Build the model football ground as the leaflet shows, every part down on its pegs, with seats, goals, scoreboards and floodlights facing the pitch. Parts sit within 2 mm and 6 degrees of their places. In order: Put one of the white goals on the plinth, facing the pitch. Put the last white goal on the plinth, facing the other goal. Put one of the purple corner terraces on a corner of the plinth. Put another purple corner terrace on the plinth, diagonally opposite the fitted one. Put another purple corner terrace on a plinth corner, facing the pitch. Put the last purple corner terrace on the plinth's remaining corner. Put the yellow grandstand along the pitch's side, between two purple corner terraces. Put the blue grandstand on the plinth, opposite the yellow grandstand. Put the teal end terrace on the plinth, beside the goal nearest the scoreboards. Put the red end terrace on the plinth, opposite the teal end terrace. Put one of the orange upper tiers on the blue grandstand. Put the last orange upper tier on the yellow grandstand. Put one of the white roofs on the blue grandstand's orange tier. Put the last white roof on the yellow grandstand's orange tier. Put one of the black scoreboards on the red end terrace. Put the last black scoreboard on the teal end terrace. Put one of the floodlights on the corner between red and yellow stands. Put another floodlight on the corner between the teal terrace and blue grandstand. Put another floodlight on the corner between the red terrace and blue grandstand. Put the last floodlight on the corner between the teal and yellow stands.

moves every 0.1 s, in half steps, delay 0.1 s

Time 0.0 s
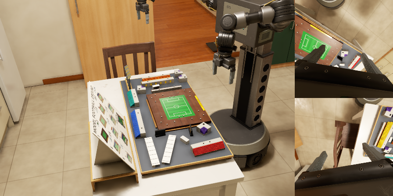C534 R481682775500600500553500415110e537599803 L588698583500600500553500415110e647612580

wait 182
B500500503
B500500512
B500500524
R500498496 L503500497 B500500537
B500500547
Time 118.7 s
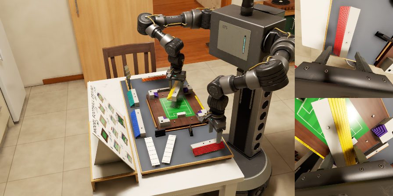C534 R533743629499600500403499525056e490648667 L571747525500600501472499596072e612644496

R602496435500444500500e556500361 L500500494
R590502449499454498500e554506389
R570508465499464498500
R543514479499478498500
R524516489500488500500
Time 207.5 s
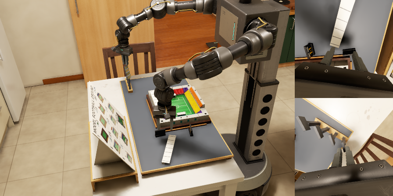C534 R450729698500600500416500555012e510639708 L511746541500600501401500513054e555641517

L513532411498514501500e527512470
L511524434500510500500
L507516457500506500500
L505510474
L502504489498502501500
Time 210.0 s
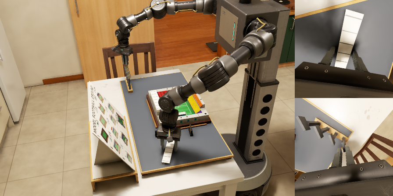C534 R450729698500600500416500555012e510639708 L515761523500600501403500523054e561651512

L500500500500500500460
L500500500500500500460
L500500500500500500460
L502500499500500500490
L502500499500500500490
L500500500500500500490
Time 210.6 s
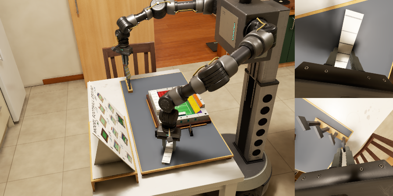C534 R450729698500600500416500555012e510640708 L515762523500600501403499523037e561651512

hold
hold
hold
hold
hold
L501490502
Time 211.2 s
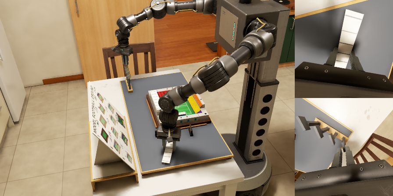C534 R450729698500600500416500555012e509640708 L515762523500600501403499523037e561651512

L503478503
L505464509498508501500
L512454521500518500500
L522450547500540500500
L533450571499560498500
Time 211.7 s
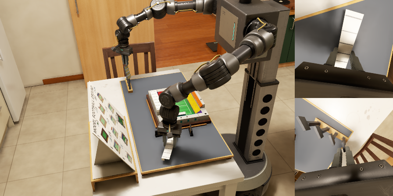C534 R450729698500600500416500555012e509640708 L516755525499600501404499528037e562646510

L543454584499570498500e500468500
L544454588500574500500e496474501
L545456590500576500500
L544460588499576498500
L545462590501576497500
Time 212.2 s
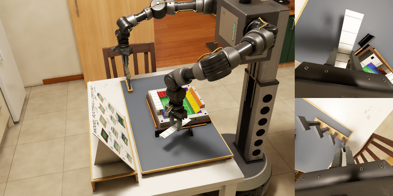C534 R450729698500600500416500555012e510640708 L526743545499600500437500577037e561638510

L545464590501576497500
L543466591500574500500
L545470590500574500500e461472555
L545480590500576500500e459478561
L545492590501576497500e457492572
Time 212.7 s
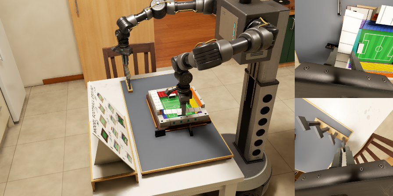C534 R450728698500600500416500555012e509640708 L536734568500600500498500600037e553631520

L545498590501576497500e457500578
L544500588500574500500
L545500590500576500500
L545502590500574500500
L545500590502574499500
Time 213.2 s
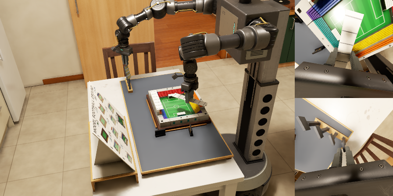C534 R450729698500600500416500555012e509639708 L547733590500600499561500579037e542630540

L544502588502574499500
L541506581500570500500e480508600
L535510570500558500500e487508595
L524516546500540500500
L512518525502522499500
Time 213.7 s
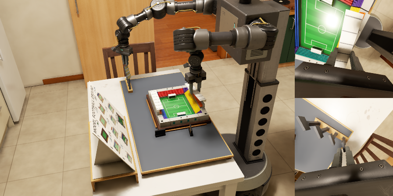C534 R450729698500600500416500555012e509640708 L558735611500600499596500530037e536632565

L505514507
hold
hold
hold
L501500502498500501500
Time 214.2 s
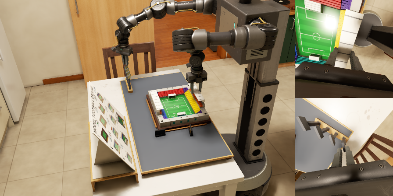C534 R450729698500600500416500555012e509640708 L559737615501600500598499520037e535635569

hold
hold
hold
hold
hold
hold
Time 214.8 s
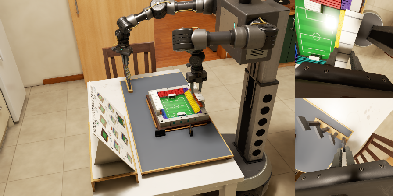C534 R450729698500600500416500555012e510640708 L559737615500600499598500520037e535635570

hold
hold
L502502499
L500506500
L500510500
L500512500
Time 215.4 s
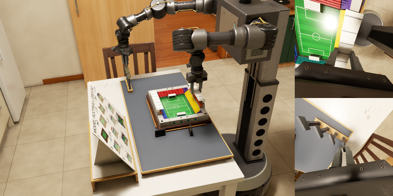C534 R450729698500600500416500555012e510640708 L559738615500600499598500520037e535636570

L502510499
L502510499
L500510500
L500510500
L500508500
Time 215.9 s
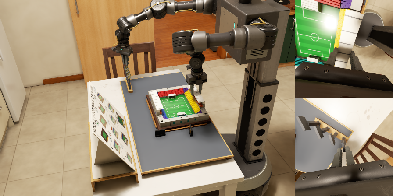C534 R450729698500600500416500555012e510640708 L559741615500600499598500520037e535638570

hold
hold
hold
hold
hold
hold
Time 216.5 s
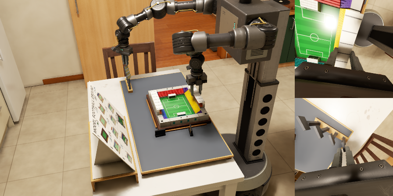C534 R450729698500600500416500555012e510640708 L559741615501600499598499520037e535639570

hold
hold
hold
hold
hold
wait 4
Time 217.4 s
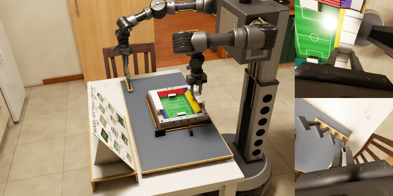C534 R450729698500600500416500555012e510640708 L559741615501600499598499520037e535639570

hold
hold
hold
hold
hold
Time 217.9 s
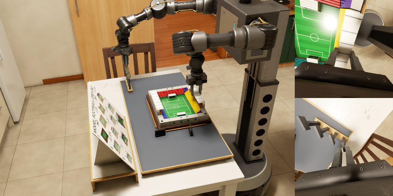C534 R450728698500600500416500555012e510640708 L559741615501600499598499520037e535639570

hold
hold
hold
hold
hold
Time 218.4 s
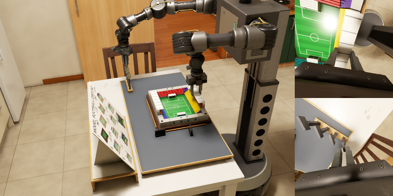C534 R450728698500600500416500555012e510640708 L559741615501600499598499520037e535639570

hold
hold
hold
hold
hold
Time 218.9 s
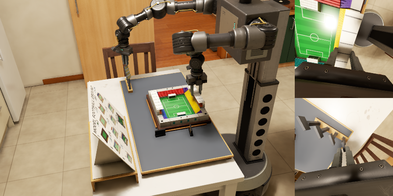C534 R450728698500600500416500555012e510640708 L559741615501600499598499520037e535639570

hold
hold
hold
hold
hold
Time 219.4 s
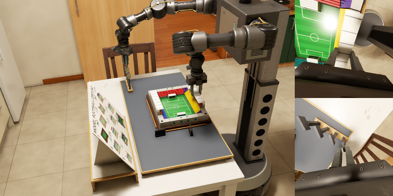C534 R450728698500600500416500555012e510640708 L559741615501600499598499520037e535639570

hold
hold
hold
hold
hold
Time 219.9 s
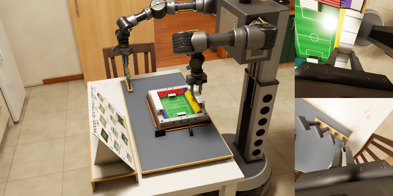C534 R450728698500600500416500555012e510640708 L559741615501600499598499520037e535639570

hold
L500500500
hold
hold
hold
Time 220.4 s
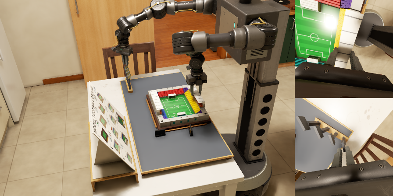C534 R450729698500600500416500555012e510640708 L559741615501600499598500520037e535639570

hold
L500500500500500500510
hold
hold
hold
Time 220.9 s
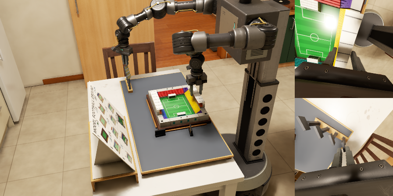C534 R450728698500600500416500555012e510640708 L559741615501600499598500520047e535639570

L500496500
L500490500
L501480497
L500464496
L497458486500502500475
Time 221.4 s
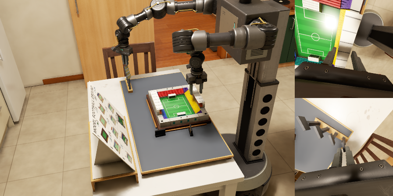C534 R450729698500600500416500555012e510640708 L559739615501600499598500520047e535637570

L492466469
L487482443500504500500
L478496410500506500500
L474506386500508500500
L473510378502508499500e540494365
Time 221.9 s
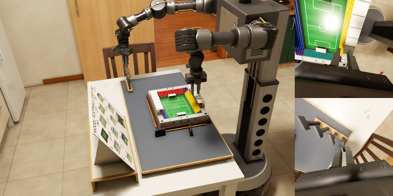C534 R450729698500600500416500555012e510640708 L556733601500600499599500517022e537631556

L473516378500508500500e549498366
L470528383501508502500
L472540389500508500500e563548380
L473548390500508500500e567550391
Re500500500 L479546399500506500500e562540416
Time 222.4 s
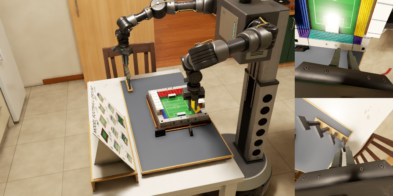C534 R450728698500600500416500555012e510639708 L549740571501600500600499510022e551634523

L481542415498506501500e552536435
L485534439e543538451
L492526462
L497518480500502500500
hold
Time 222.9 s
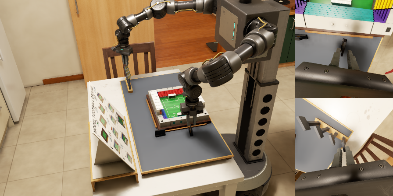C534 R450728698500600500416500555012e510639708 L545749554501600500600499506022e563644508

hold
hold
hold
hold
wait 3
L499498503
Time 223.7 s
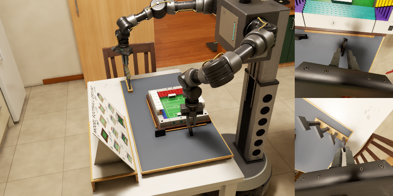C534 R450729698500600500416500555012e510639708 L545749554501600500600499506022e564644507

hold
L500500500
hold
hold
L501508502501498502500
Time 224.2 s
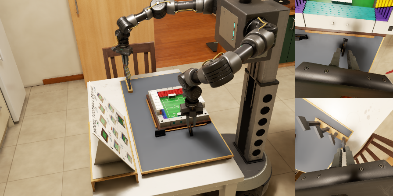C534 R450729698500600500416500555012e509639708 L545749554501600500600499506022e564644508

L501518502
L501528502
L500536500500498500500
L500534500
L500526500
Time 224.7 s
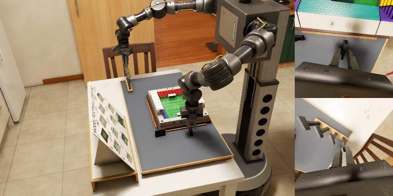C534 R450728698500600500416500555012e509639708 L545755554500600500600500507022e564648508

L502514499
L500506500
hold
L501500502500500500478
hold
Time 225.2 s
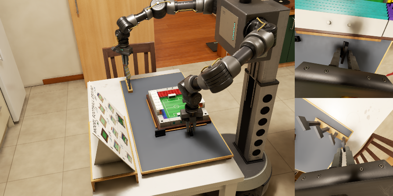C534 R450728698500600500416500555012e509639708 L545758554500600500600500507022e564651509

hold
hold
hold
hold
hold
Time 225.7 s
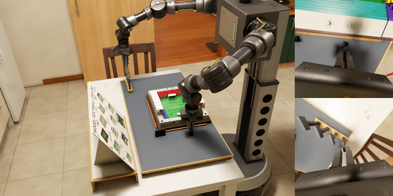C534 R450729698500600500416500555012e509639708 L545758554500600500600500507006e563651509

hold
L500490500
L500478500
L499458503500498500500
L499440509500496500500
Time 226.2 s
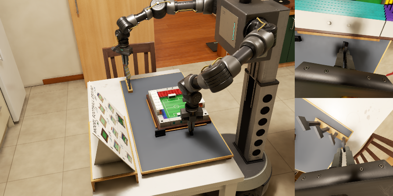C534 R450729698500600500416500555012e509639708 L545757554500600500600500507006e564650508

L494426528500486500500
L489422549500474500500
L481440574499462498500e449462556
L479464591499452498500e435476576
L474484611499442498500
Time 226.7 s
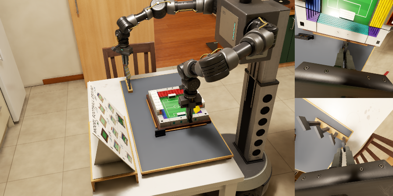C534 R451728698500600500416500555012e510639708 L543740563499600500597500524006e558640513

L472496624500436500500
L470500629500434500500
L471500631501432502500
L470498629501432502500
L471500631500430500500
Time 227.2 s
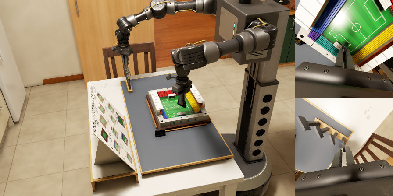C534 R450729698500600500416500555012e509639708 L535738593500600500570500571006e542641540

L470500629500430500500e472506628
L472500628500432500500e481492629
L470498629501434502500e490496630
L471498627501434502500
L476502610501442502500
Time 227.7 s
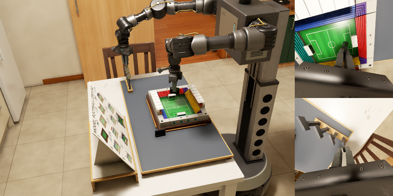C534 R450729698500600500416500555012e509640708 L527738626501600499518500598006e535643572

L481508591501450502500
L484510560501466502500
L491514531501482502500
L495510510
hold
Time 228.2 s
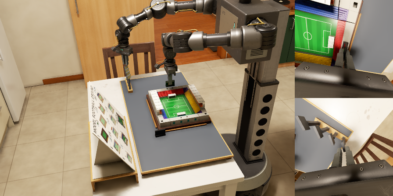C534 R450729698500600500416500555012e510639708 L522740646500600500481500598006e537648593

L500500500500500500500
hold
hold
hold
hold
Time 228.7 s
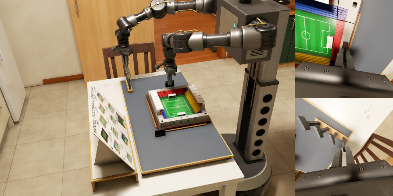C534 R450729698500600500416500555012e510639708 L522741647500600500480500598006e537648593

hold
hold
hold
hold
L499502498
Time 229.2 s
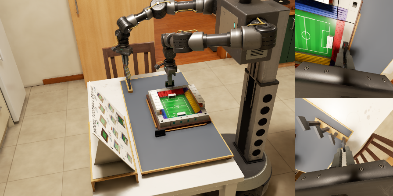C534 R450729698500600500416500555012e510639708 L522741647500600500480500598006e537648593

L499508498502500499500
L499510498
L499510498502500499500
L500510500
L500510500
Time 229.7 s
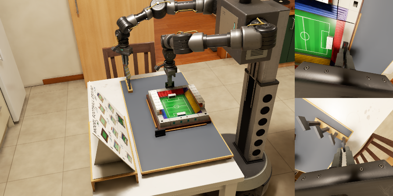C534 R450729698500600500416500555012e510639708 L522742646500600501480500598006e537650593

L500510500
L500510500
L502510499
hold
hold
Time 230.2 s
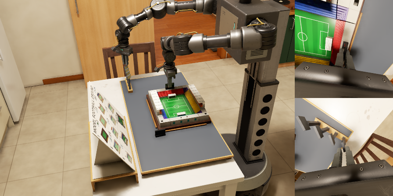C534 R450729698500600500416500555012e510639708 L522745647500600501480499598006e537651593

hold
hold
hold
hold
hold
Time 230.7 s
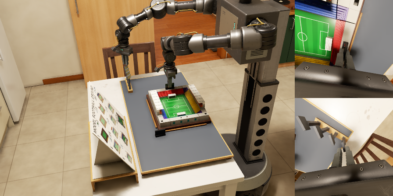C534 R450729698500600500416500555012e510639708 L522745647500600501480499598006e537651593

hold
hold
hold
hold
hold
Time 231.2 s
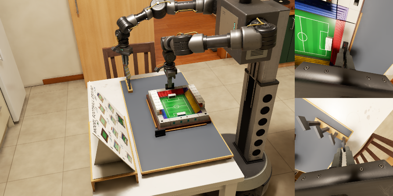C534 R450729698500600500416500555012e510639708 L522745647500600501480499598006e537651593

L500502500500500500510
L500502500500500500509
hold
hold
hold
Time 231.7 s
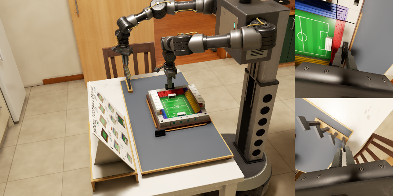C534 R450729698500600500416500555012e510639708 L522745647500600501480499598015e538652593

L502492499
L502482499
L499466498
L499450498500500500505e494456496
L498446488e492448486
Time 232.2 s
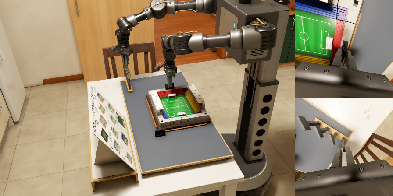C534 R450729698500600500416500555012e510639708 L522742646500600501480499598015e537649592

L496454474e491450476
L489472442499498498500e490458450
L483488410e490470423
L478500386e494486400
L476502376500498500500e497488390
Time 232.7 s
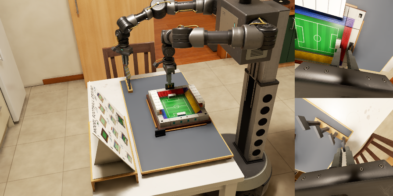C534 R450729698500600500416500555012e510640708 L520733636500600500479500598020e535638582

L476504374
L476504374500498500500
L475504373500498500500
L474502375500498500500
L473502373500496500500
